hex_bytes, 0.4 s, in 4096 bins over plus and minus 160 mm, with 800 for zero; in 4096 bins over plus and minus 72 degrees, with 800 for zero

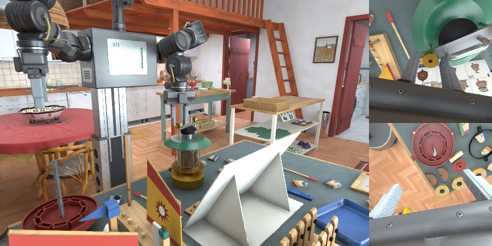R -385 90 617, 0 100 0, 44 0 -90, 110. L -20 208 858, 0 100 0, 94 0 34, 35. Base. Camera 490, 0 24 97, 100 0 0

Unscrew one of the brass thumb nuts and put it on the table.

8008008008008008000008008047638037FDA10AE9800800800
